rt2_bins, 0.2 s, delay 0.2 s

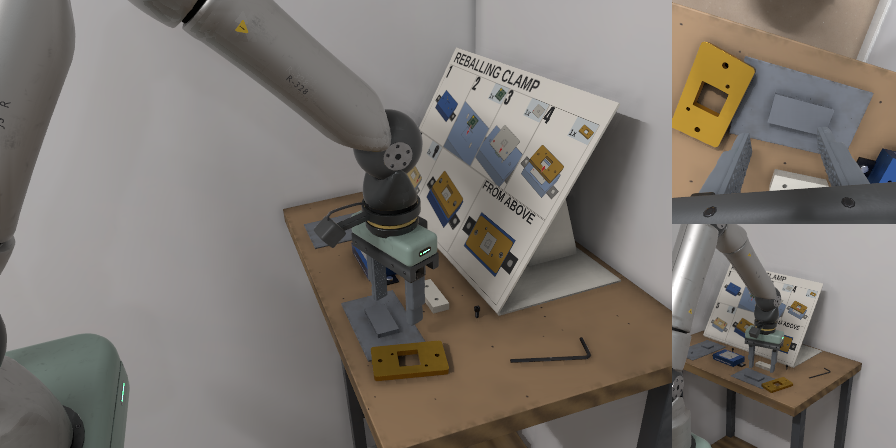R 512 82 41, 0 4 -100, -36 93 4, 59. Camera 332 -482 482, 17 86 -47, 96 -25 -11

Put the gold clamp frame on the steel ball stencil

0 124 108 127 129 129 87 119
